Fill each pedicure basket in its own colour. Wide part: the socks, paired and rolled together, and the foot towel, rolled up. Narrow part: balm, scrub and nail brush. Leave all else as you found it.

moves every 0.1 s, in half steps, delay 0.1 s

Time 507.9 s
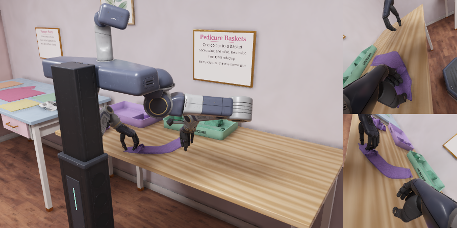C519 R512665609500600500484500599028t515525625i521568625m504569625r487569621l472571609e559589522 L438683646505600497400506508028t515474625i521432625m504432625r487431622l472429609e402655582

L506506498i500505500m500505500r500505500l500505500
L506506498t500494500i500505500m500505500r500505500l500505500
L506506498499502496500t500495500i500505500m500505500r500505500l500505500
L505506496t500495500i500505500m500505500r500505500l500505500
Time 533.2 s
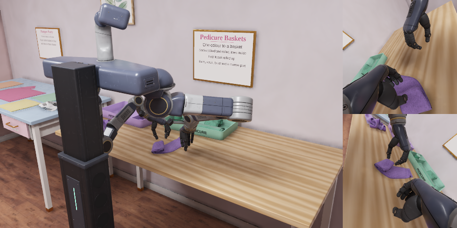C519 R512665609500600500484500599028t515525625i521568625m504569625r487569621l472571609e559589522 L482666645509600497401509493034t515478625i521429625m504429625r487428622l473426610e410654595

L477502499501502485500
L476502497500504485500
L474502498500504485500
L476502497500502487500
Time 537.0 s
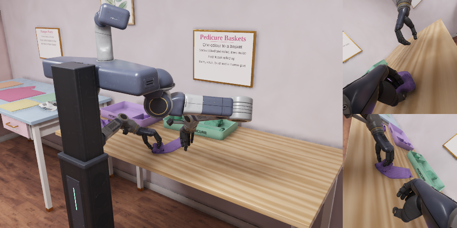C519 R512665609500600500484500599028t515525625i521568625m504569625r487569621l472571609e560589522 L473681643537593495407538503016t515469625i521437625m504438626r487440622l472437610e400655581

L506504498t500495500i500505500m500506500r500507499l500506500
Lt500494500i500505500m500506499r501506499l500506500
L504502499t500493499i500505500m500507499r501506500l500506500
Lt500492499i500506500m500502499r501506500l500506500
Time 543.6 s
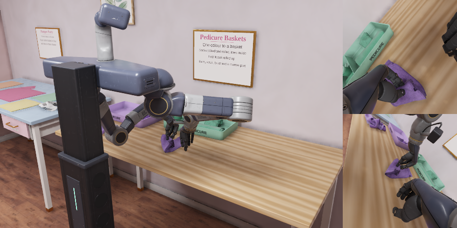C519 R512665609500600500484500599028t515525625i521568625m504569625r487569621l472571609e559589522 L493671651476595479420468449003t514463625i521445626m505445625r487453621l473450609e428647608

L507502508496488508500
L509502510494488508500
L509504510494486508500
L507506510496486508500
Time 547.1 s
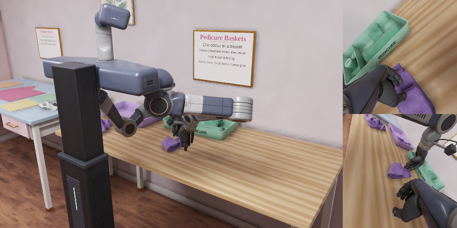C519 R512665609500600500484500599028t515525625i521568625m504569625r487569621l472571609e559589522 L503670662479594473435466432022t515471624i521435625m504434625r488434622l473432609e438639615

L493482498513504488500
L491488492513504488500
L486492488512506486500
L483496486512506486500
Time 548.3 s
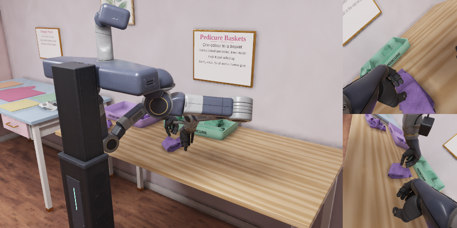C519 R512665609499600500484500599028t515525625i521568625m504569625r487569621l472571609e559589522 L496666655508600501422507437022t515471624i521435625m504434625r488434622l473432609e417652599

L484498484510504486500
L482498485510504486500
L482498485512506486500
L484500488510506486500
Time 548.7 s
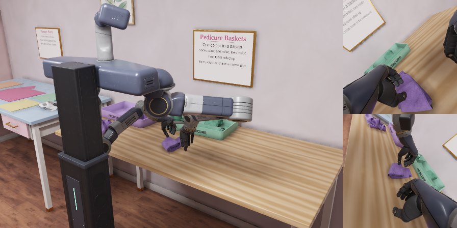C519 R512665609500600500484500599028t515525625i521568625m504569625r487569621l472571609e559589522 L494666653519598508421520441022t515471624i521435625m504434625r488434622l473432609e409654592

L486500490509504489500
L489498491508502491500
L491500492505502494500
L494500494503502495500
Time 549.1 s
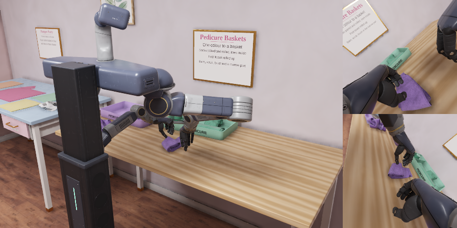C519 R512665609500600500484500599028t515525625i521568625m504569625r487569621l472571609e559589522 L492665651526595514422530445022t515471624i521435625m504434625r488434622l473432609e402655586

hold
hold
L497502499t500501500r500499500l500499500
L494518495502502499500t500509500i500491500m500491500r500491500l500491500
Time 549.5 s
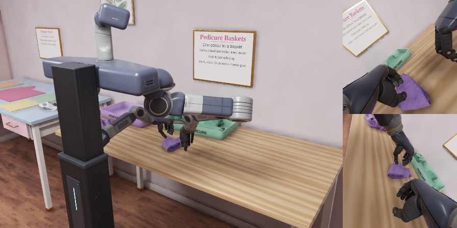C519 R512665609500600500484500599028t515525625i521568625m504569625r487569621l472571609e560589522 L491665650528595515422532446022t515471624i521435625m504434625r488434622l473432609e400655585

L491534492501506497500t500513500i500487500m500487500r500489500l500488500
L489542493503506497500t500512500r500489500
L490544495503504495500l500494500
L494544495503502495500
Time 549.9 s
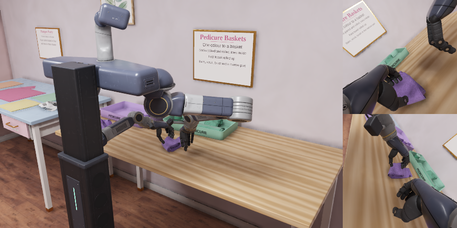C519 R512665609500600500484500599028t515525625i521568625m504569625r487569621l472571609e559589522 L490673649530594515421534449046t515483624i521422625m504422625r488423622l473421609e397655582

L497540499505502494500
L500526500
hold
hold
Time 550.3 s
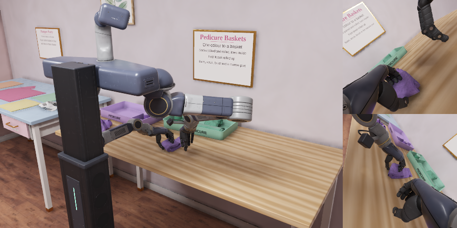C519 R512665609500600500484500599028t515525625i521568625m504569625r487569621l472571609e560589522 L490680649533593517421537451048t515485624i521422625m504421625r488421622l472419609e394654579

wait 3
L497502499
L500502500
L500502500
L500502500
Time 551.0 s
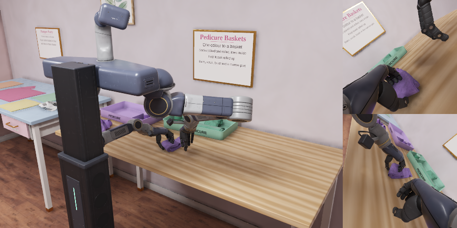C519 R512665609500600500484500599028t515525625i521568625m504569625r487569621l472571609e560589522 L490680649533593517421537451048t515485624i521422625m504421625r488421622l472419609e394654579

L500504500
hold
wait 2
Lt500494500i500505500m500505500r500505500l500505500
L500504500
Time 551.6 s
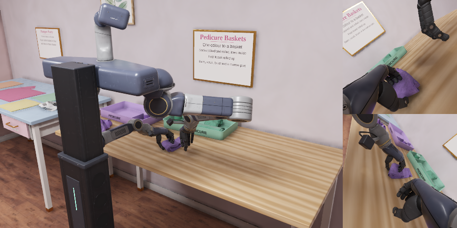C519 R512665609500600500484500599028t515525625i521568625m504569625r487569621l472571609e559589522 L490680649533593517421537451048t515485624i521422625m504421625r488421622l472419609e394654579

L503502501i500505500r500505500l500505500
L503500501t500496500i500505500m500505500r500505500l500505500
L503500501t500496500i500505500m500505500r500505500l500505500
L503500501i500505500r500505500l500505500
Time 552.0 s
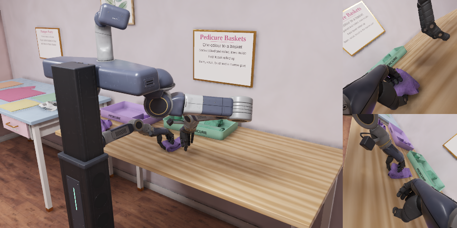C519 R512665609500600500484500599028t515525625i521568625m504569625r487569621l472571609e559589522 L491681650533593517421537451036t515478624i521428625m504427625r488428622l472426609e394654580

L503500501t500496500i500505500m500505500r500505500l500505500
L503500501t499496500i500505500m500505500r500505500l500505500
L503502501t499496500i500505500m500505500r500505500l500505500
L503502501500498500500t500495500i500505500m500505500r500505500l500505500
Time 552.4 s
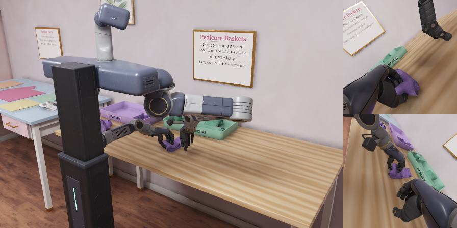C519 R512665609500600500484500599028t515525625i521568625m504569625r487569621l472571609e560589522 L492681650533593517421537451026t515474624i521434626m504433625r488434622l472432609e395654580

L503500501t500495500i500506500m500505500r500505500l500505500
L503500501t500495500i500506500m500505500r500506500l500505500
L503502501t500495500i500506500m500505500r500506500l500505500
Lt500494500i500507500m500506500r500506500l500505500
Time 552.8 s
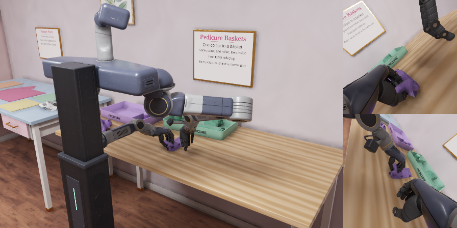C519 R512665609500600500484500599028t515525625i521568625m504569625r487569621l472571609e560589522 L493681651533593517422537450017t515470625i521439626m504437626r488439622l472439609e396654581

L501502502t500494499i500508499r500506499l500505500
L503502501t499493499i500508499m500506499r500507499l500505500
Lt499492499i500509499m500507499r500507499l501505500
Lt499497499l501505500
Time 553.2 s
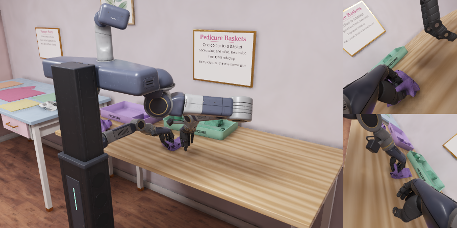C519 R512665609500600500484500599028t515525625i521568625m504569625r487569621l472571609e559589522 L494680651533593518422538450009t515468625i521444626m504442626r487445622l472445609e396654582

Li499508498m500506500r500506500l500505500
Li499503499m500507499r500506499l500504500
Lm500507499
Lt500491498i500505498m501503498
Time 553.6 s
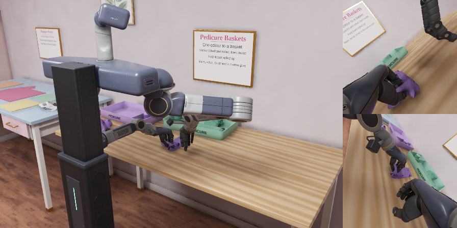C519 R512665609500600500484500599028t515525625i521568625m504569625r487569621l472571609e559589522 L494680651533593518422538450008t515470625i521447626m503446627r487450622l472450609e397655582

Lt501482495i499510496m501504497
Lt502474491i499515494m501506496
Lt502472490i498515494m501508496
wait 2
Li500516494
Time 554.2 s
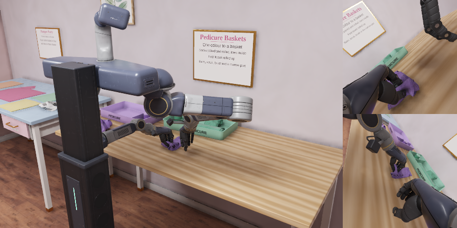C519 R512665609500600500484500599028t515525625i521568625m504569625r487569621l472571609e559589522 L494680651533593518422538450004t515466625i519448626m504447625r487451622l472451609e397655582

hold
Lt503474490
Li503516494
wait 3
R500492500 L501496502497500503500
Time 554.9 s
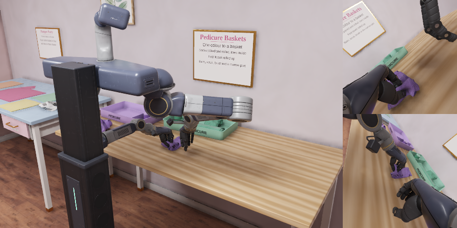C519 R512665609500600500484500599028t515525625i521568625m504569625r487569621l472571609e559589522 L494680651533593518422538450004t515467625i519449626m504448625r487451622l472451609e397655582

R502484499502500499500 L504484505494500506500
R504476501504500499500 L507468510491498511500
R506470500506500500500 L511454513490496516500
R508468499506500500500 L511446515490496516500
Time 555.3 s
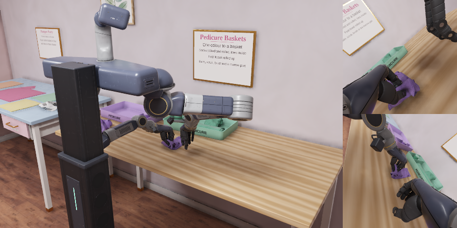C519 R513662609500600501484499599028t515525625i521568625m504569625r487569621l472571609e560587521 L495677652529595514420532449003t515467625i520449626m505448625r487452622l472451609e400655585

R510468499506500500500 L512442517490496514500m500507497
R508468499504500501500 L512442517493496511500
R509468501504500501500 L512442517494494508500
R509468503504500501500 L512442517494494508500
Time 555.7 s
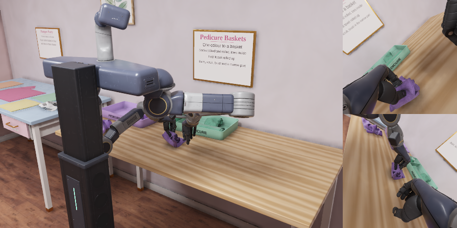C519 R515656609500600505484495599028t515525625i521568625m504569625r487569621l472571609e560582517 L497667656519598508419521445003t515467625i520449626m504448625r487452622l472451609e411654595

R510470505504500501500e499470492 L512442519494494508500t502473490
R512470505504500501500e498470494 L512444517494494506500
R512470505504500501500e499470490 L509444516494494506500
R512470505504500501500e498472492 L507442515495494504500m500507497
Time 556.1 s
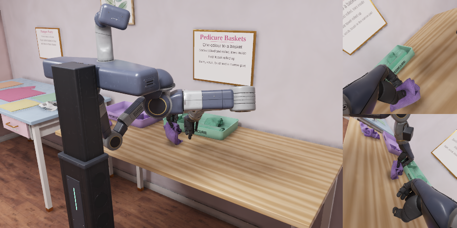C519 R518649611499600509484491598028t515525625i521568625m504569625r487569621l472571609e560576515 L500653660513599504421513440003t515467625i520449626m504449625r487452622l472451609e422650604

R513470506504500501500e497472497 L504440513496496501500i500516493
R513470506504500501500 L504440513496496499500t503472489
R513470506506500500500 L504442513494496500500
R512470505 L504442511494496500500
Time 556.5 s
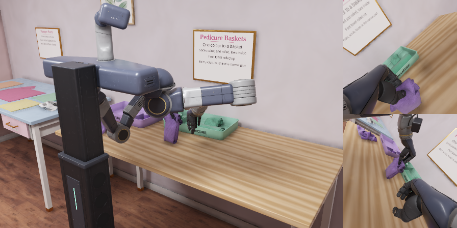C519 R521642612498599512484487598028t515525625i521568625m504569625r487569621l472571609e559570513 L502641663511599501423509436003t515467625i518449626m503449626r487452622l472451609e431644612

R512470505504500501500 L504442511496496499500
R510474505504500501500 L503448510497496499500
R508478504 L501456508497496499500
R505484503502500499500 L500466506497498499500
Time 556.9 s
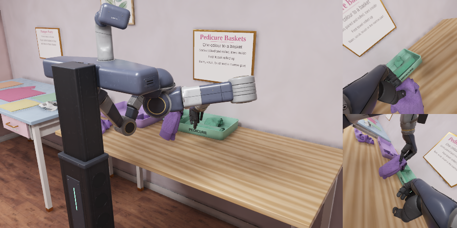C519 R524636614498599516484484597028t515525625i521568625m504569625r487569621l472571609e558567511 L503629665511599498425507434003t514467625i517449626m503449626r487452622l472451609e438638618

R503488501 L499476504
hold
L498496501
hold
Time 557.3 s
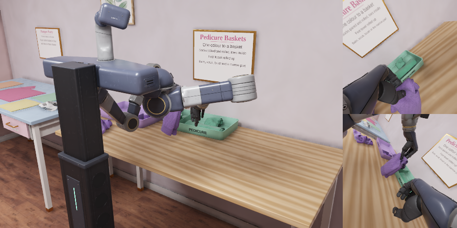C519 R526634614498599517484483597028t515525625i521568625m504569625r487569621l472571609e558566510 L503624667512599497426507433003t514467625i517449626m503449626r487452622l472451609e440635621

L497498499
hold
hold
hold
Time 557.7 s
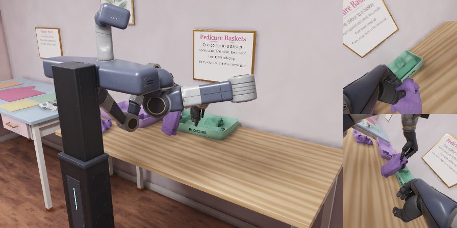C519 R526634614498599517484483597028t515525625i521568625m504569625r487569621l472571609e558566510 L503624667512599497426507433003t514467625i517449626m503449626r487452622l472451609e441634621

hold
hold
hold
hold
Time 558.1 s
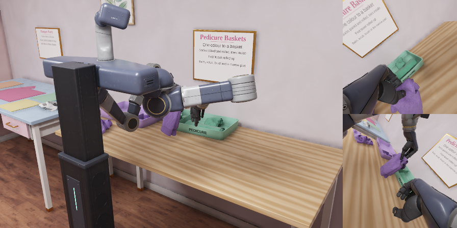C519 R526634614498599517484483597028t515525625i521568625m504569625r487569621l472571609e558566510 L503624667512599497426507433003t514467625i517448626m503449626r487452622l472451609e441634621

hold
hold
hold
hold
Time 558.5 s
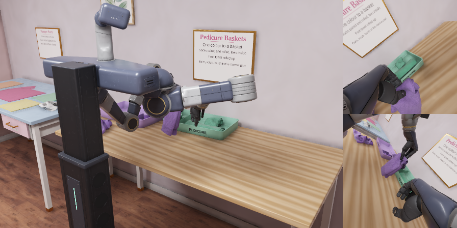C519 R526634614498599517484483597028t515525625i521568625m504569625r487569621l472571609e558566510 L503624667512599497426507433003t514467625i517448626m503449626r487452622l472451609e441634621

L498492501499498496500
L500486500498498494500
L500476500499498492500
L500472500501498489500
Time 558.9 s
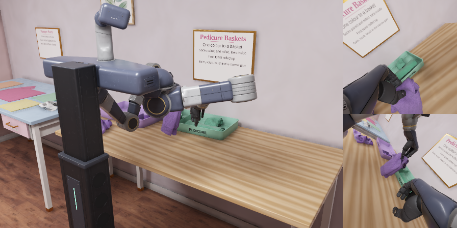C519 R526634614498599517484483597028t515525625i521568625m504569625r487569621l472571609e558566510 L504622667514599496427508432003t514467625i517448626m503449626r487452622l472451609e441634621

L500470500501498489500
L500468500499498490500
L500472500499498490500
R498498501 L500478500499498492500
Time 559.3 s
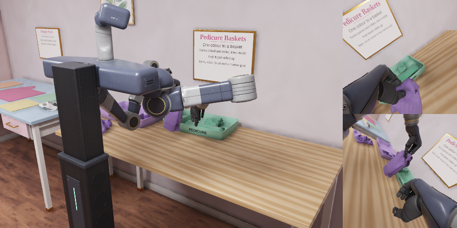C519 R526634614498599517484483597028t515525625i521568625m504569625r487569621l472571609e558566510 L505616667521598496428513431003t514466625i517448626m503449626r487452622l472451609e442633622

Re501498502 L500482500500500494500
L498486501500500494500
hold
hold
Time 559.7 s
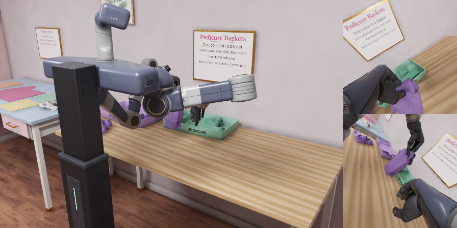C519 R526634614498599517484483597028t515525625i521568625m504569625r487569621l472571609e558566510 L505612667527596496430517431003t514466625i517448626m503449626r487452622l472451609e443632622

L497498499
hold
hold
hold
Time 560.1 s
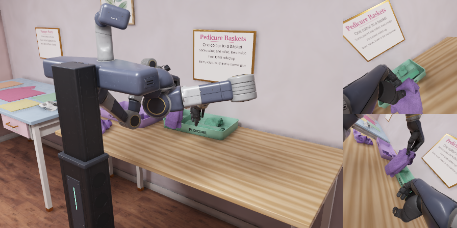C519 R526634614498599517484483597028t515525625i521568625m504569625r487569621l472571609e558566510 L505612667527596496430517431003t514466625i517448626m503449626r487452622l472451609e443632622

Re503516497
Re505534494
Re505548490
hold
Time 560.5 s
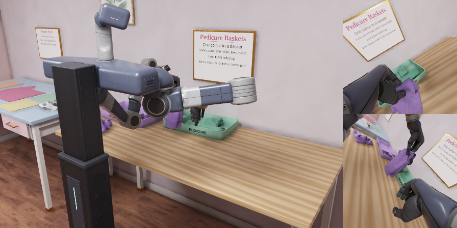C519 R526634614498599517484483597028t515525625i521568625m504569625r487569621l472571609e558569509 L505612667527596496430517431003t514466625i517448626m503449626r487452622l472451609e443632622

hold
hold
hold
B501503500
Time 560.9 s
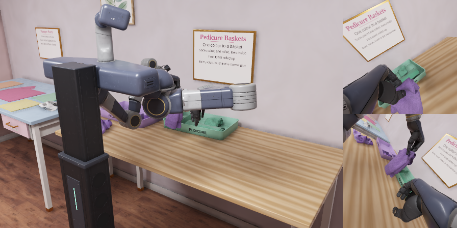C519 R526634614498599517484483597028t515525625i521568625m504569625r487569621l472571609e558573508 L505612667527596496430517431003t514466625i517448626m503449626r487452622l472451609e443632622

B503509500
B506517500
R493500504500500500500 B509525501
B512533501
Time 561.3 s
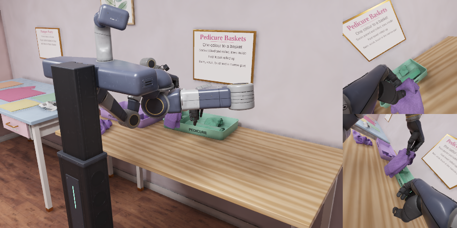C519 R523634618498599517484483597028t515525625i521568625m504569625r487569621l472571609e556573512 L503612671527596497430517431003t514466625i517448626m503449626r487452622l472451609e441632626

B514540501
B517547500
B519552501
B520556501
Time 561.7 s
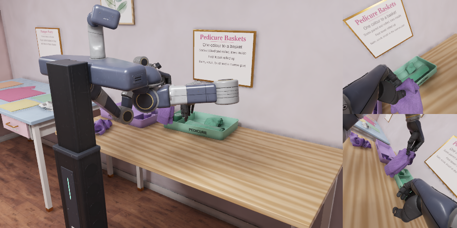C519 R512634635497599517484483597028t515525625i521568625m504569625r487569621l472571609e547573527 L492612688527596497430517431003t514466625i517448626m503449626r487452622l472451609e431632641

B521560501
B522564501
B523565501
B524566501
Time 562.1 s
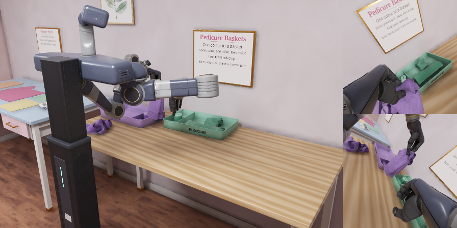C519 R497634660497599517483483597028t515525625i521568625m504569625r487569621l472571609e532573551 L476612712527596497430517431003t514466625i517448626m503449626r487452622l472451609e416632664

B524566501
B523565501
B522562501
B521559501
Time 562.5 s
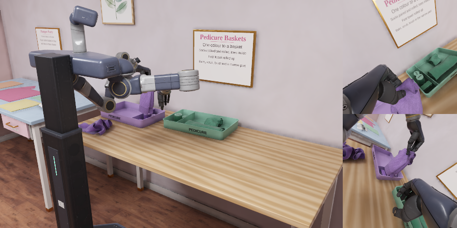C519 R480634686497599517483483597028t515525625i521568625m504569625r487569621l472571609e516573577 L459612738527596496430517430003t514466625i517448626m503449626r487452622l472451609e399632690

B519554501
B517549501
B515544501
B513537501
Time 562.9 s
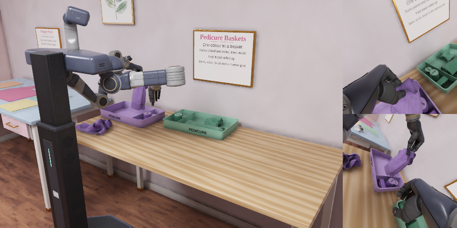C519 R466634707497599517483483597028t515525625i521568625m504569625r487569621l472571609e502573598 L445612759527596497431517430003t514466625i517448626m503449626r487452622l472451609e385632711

B511530501
B508522500
B505514500
B502506500
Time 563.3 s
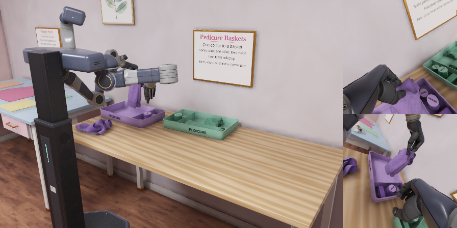C519 R459634718498599517483483597028t515525625i521568625m504569625r487569621l472571609e494573611 L438612770527596496431517430003t514466625i517448626m503449626r487452622l472451609e377632723

hold
hold
hold
hold
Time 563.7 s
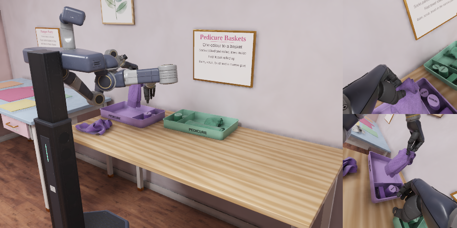C519 R459634717497599517483483597028t515525625i521568625m504569625r487569621l472571609e493573612 L438612770527596497431517430003t514466625i517448626m503449626r487452622l472451609e376632725

hold
hold
R497498499
hold
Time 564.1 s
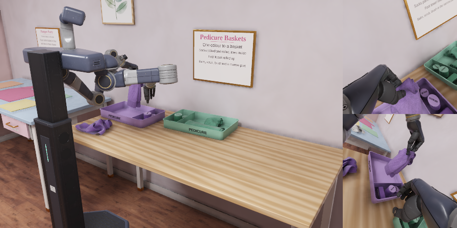C519 R459634718497599517483483597028t515525625i521568625m504569625r487569621l472571609e493573612 L438612770527596497431517430003t514466625i517448626m503449626r487452622l472451609e376632725

hold
hold
hold
hold
